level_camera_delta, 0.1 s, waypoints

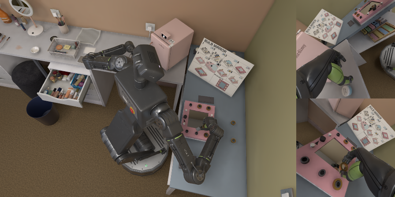R 396 1356 545, 0 100 4, 9 -4 100, 27, tips 15 25 124, 24 66 125, 6 67 126, -10 43 56, -22 42 51. L -29 1303 1020, 0 100 -1, -99 0 10, 37, tips 15 -12 124, 15 -82 125, 6 -44 74, -9 -41 66, -21 -39 60. Base. Camera 1441, 0 87 49, 100 0 0

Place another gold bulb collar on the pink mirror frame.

R450499468499494500486t500511498i500496499m500494498r500500500l501499501 L500500500500500500501t501500500m500500500r500500500l500500500 B500500500
